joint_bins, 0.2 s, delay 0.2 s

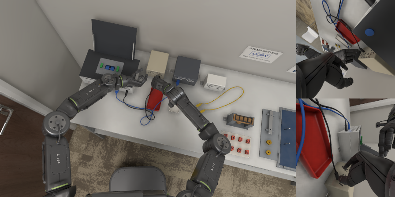R joints 53 38 -62 83 57 -34 -50, 669 -155 69, 67 -15 -72, 25 97 4, 11, tips 12 23 104, 13 57 105, 5 36 63, -9 34 55, -18 33 50. L joints 94 15 -119 64 12 26 -29, 670 -76 180, 77 -63 -10, 59 63 51, 14, tips 13 -21 104, 13 -58 105, 5 -36 62, -8 -34 55, -18 -33 50. Torso joints 762. Base. Camera 218 -74 1159, 31 -2 -95, -4 -100 1

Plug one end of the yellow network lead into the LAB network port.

134 144 131 144 174 110 77 55 128 128 128 128 128 128 128 128 128 128 128 128 128 128 128 147 120 106 142 133 133 165 41 128 128 128 128 128 128 128 128 128 128 128 128 128 128 128 128 128 128 128
